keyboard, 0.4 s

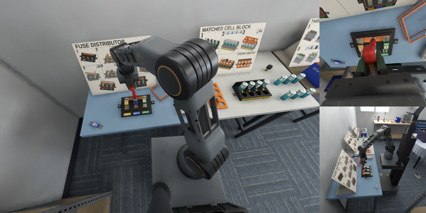R -151 501 420, 0 100 -1, 98 0 22, 20. Base. Head -4 60. Camera 649, 0 87 50, 100 0 0

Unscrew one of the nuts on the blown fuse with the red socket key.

> f1 w1 e51 l1 x18
